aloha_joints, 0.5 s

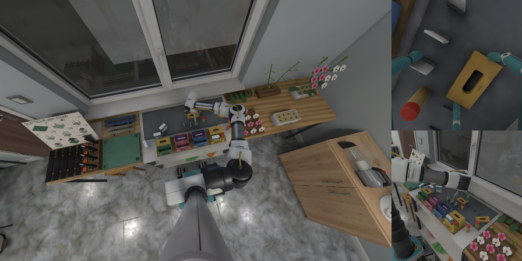R joints 72 28 -97 83 79 -76 57, 598 -124 794, -8 0 -100, 100 0 -8, 136, tips 0 -79 200, 62 35 200, -62 35 200. Torso joints 431. Base. Camera 39 -19 1930, 35 -8 -93, -22 -97 0
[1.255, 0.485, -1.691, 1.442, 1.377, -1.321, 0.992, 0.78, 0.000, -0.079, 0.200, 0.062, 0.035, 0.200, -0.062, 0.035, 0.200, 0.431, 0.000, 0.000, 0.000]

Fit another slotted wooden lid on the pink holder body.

[1.296, 0.521, -1.665, 1.568, 1.402, -1.387, 1.067, 0.69, 0.000, -0.080, 0.200, 0.050, 0.034, 0.200, -0.050, 0.034, 0.200, 0.431, 0.000, 0.000, 0.000]
